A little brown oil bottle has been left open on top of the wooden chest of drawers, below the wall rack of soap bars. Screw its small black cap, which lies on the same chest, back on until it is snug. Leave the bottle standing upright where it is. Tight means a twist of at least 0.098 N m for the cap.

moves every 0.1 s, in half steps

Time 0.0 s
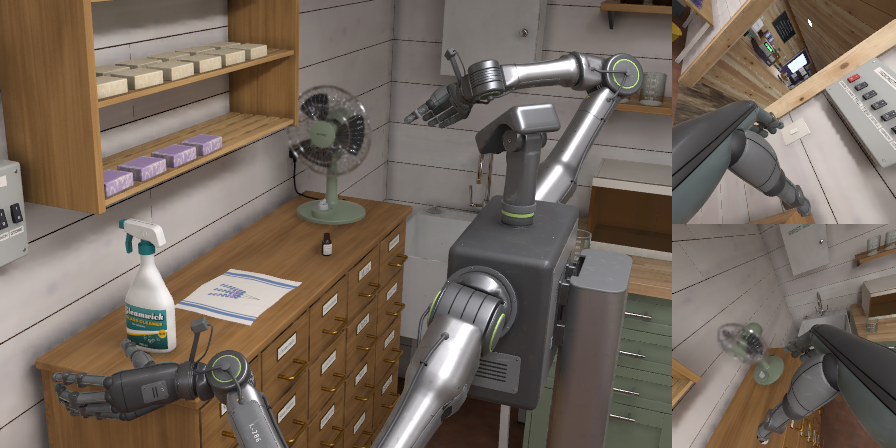C519 R554605764424559527538506592114t518487647i525624648m505625649r485625645l467623622e667576743 L400675571424505565564488576114t518513647i525376648m505376649r485375645l467377622e504709497

R503498500 L503498500
R503494500 L503492500
R504480499e499480498 L503478500e498482501
R504462499e499462498 L502460499e498464501
R504444499e499446496 L503442500e497446500
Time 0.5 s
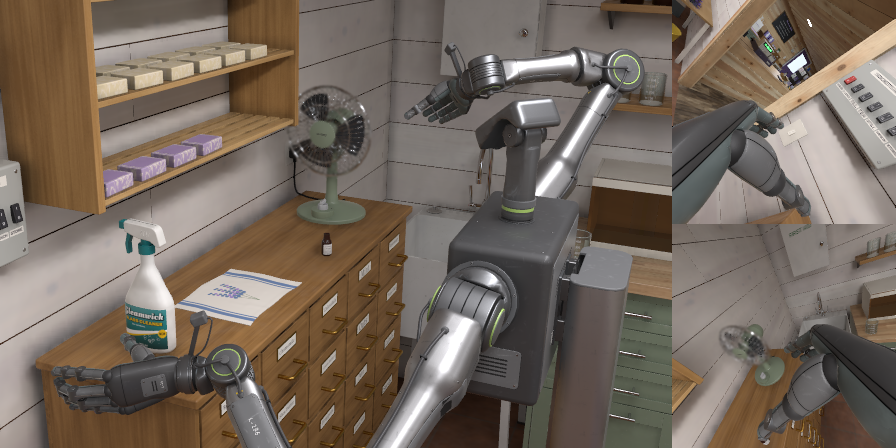C519 R554600764424559527538506592114t518487647i525624648m505625649r485625645l467623622e667573742 L400671571424505565564488576114t518513647i525376648m505376649r485375645l467377622e503706497

R504438499e500442493 L504436499e494440499
R504440499e500442493 L504438499e496444501
R503444500e499444498 L502442499e498448501
R503448500e497446502 L502446499e500450503
R503456500e497450510 L503456500e505458507
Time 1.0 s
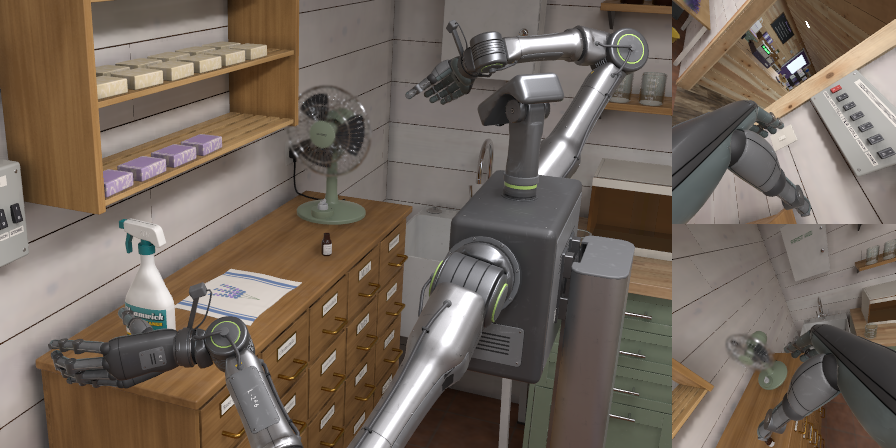C519 R554588764424559527538506592114t518487647i525624648m505625649r485625645l467623622e667561742 L400659570424505565564488576114t518513647i525376648m505376649r485375645l467377622e503694497

R503472500e495464511 L503472500e506474505
hold
hold
hold
hold
hold
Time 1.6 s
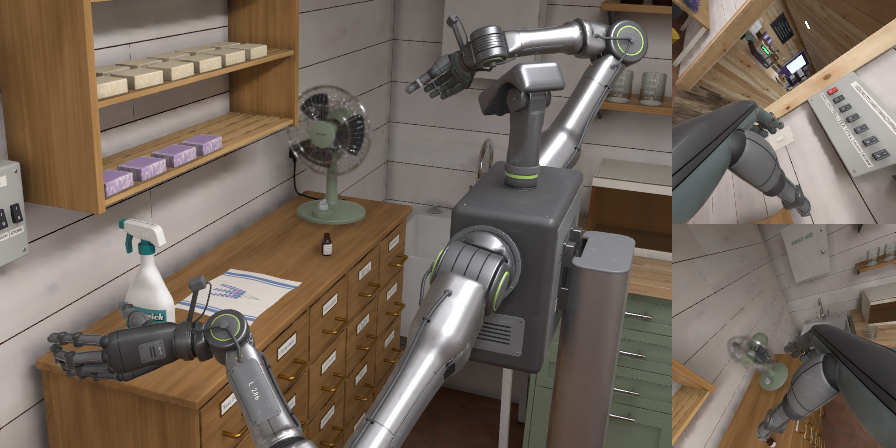C519 R554586764424559527538506592114t518487647i525624648m505625649r485625645l467623622e667557743 L400657571424505565564488576114t518513647i525376648m505376649r485375645l467377622e504690497

Ri501500500r500494501
Ri502500500m501500500r500468498l502482507
Ri503500500m502500500r502430472l506446502
Rm503500500r503431442l508426473
Rm502500500r499460441l506444445
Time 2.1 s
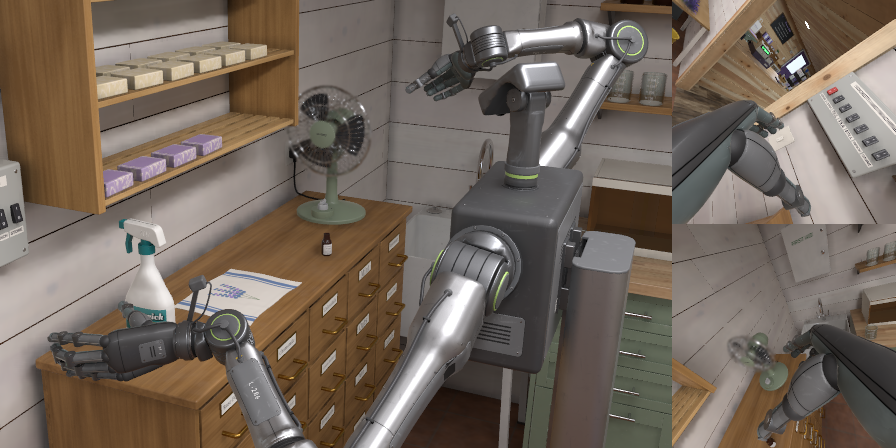C519 R554586764424559527538506592114t518487647i528624648m507625649r487557618l473569624e667557743 L400657571424505565564488576114t518513647i525376648m505376649r485375645l467377622e504690497

Rr500490462l502478451
Rr501499491l501499473
Rr501500497l501500495
Rr501500497l501500498
Rl500500498 Li501500500r500506501
